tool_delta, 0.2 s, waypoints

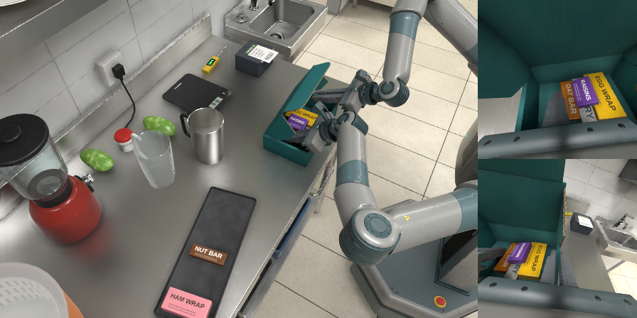R 256 865 934, -68 52 51, 52 -14 84, 9. L 154 934 809, -56 70 45, 51 -14 85, 0. Base. Camera 968, -1 79 61, 100 1 0

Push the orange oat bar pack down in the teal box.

R480506512506500509498 L495502504508500508504 B500500500
